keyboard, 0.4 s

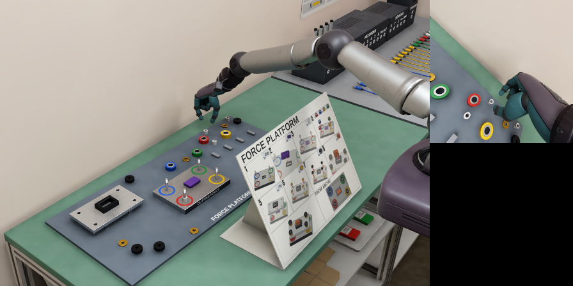R -18 881 1562, 0 100 0, -88 1 48, 14, tips 15 26 124, 15 67 126, 6 44 74, -10 40 66, -21 39 60. Base. Camera 951, 1 53 85, 100 -1 0

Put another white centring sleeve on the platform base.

> a2 f18 x1
